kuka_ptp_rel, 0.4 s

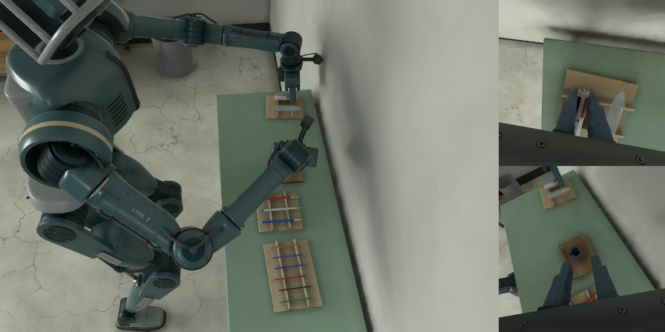R joints 55 29 -50 85 -99 72 -36, 553 -59 162, 16 64 -75, 97 -25 -1, 27. L joints 57 29 -51 55 54 -84 -169, 601 294 33, 9 -1 -100, -10 -99 0, 15. Torso joints 373. Base. Camera 374 -865 1154, 4 61 -79, 100 -8 0

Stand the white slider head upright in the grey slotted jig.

R: PTP_REL {A1 0.00, A2 0.02, A3 0.00, A4 0.06, A5 -0.02, A6 0.00, A7 0.04}
L: PTP_REL {A1 -0.56, A2 1.92, A3 0.75, A4 4.72, A5 -0.26, A6 -0.49, A7 2.64}
L: GRIP(0.5)
